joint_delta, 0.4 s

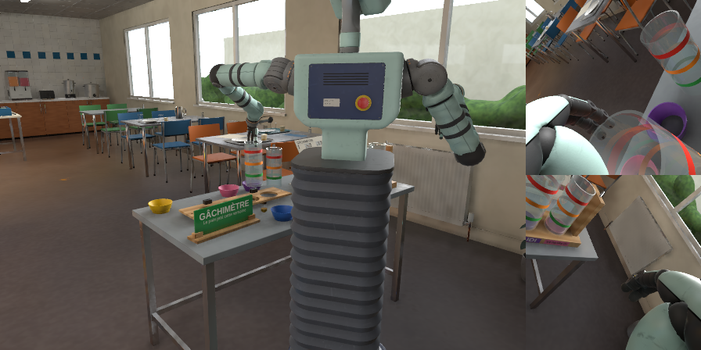R joints 10 32 11 125 73 -121 54, 408 -339 372, 0 1 -100, 100 0 0, 81, tips 13 -23 96, 18 102 96, 3 102 98. L joints 54 85 -82 95 60 -51 96, 470 497 294, -1 0 -100, -84 -54 1, 81, tips 14 13 102, 19 -85 103, 2 -84 105. Torso joints 431. Base. Camera -1325 -125 621, 92 29 -25, 30 -95 -1

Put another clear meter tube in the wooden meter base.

R497498500499495506494500t500500500i500500500m500500501 L550393502486501443500489t498486503i499514502m500513500 T502 B500500500
